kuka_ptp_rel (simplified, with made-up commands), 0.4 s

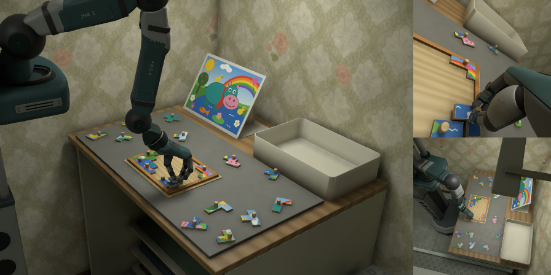R joints 20 66 128 -51 1, 436 -118 55, 1 1 -100, 94 -35 1, 5, tips 15 34 124, 21 54 125, 4 54 125. Torso joints 808. Camera -152 -1271 850, 46 77 -45, 86 -50 2

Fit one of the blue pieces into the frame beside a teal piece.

PTP_REL {A1 0.45, A2 1.45, A3 -0.01, A4 -3.03, A5 2.91}
GRIP(0.0)
